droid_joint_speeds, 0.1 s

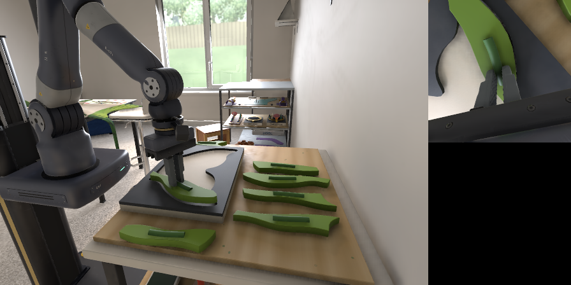R joints 12 30 100 -1 48 19, 456 -83 67, 4 -2 -100, -50 -87 0, 12. Torso joints 442. Base. Camera 678 -548 348, -24 90 -35, 97 24 -4

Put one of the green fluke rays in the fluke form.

[0.03, -0.02, 0.03, 0.11, 0.02, -0.02, 1.00, 0.000, 0.000, 0.000, 0.00]
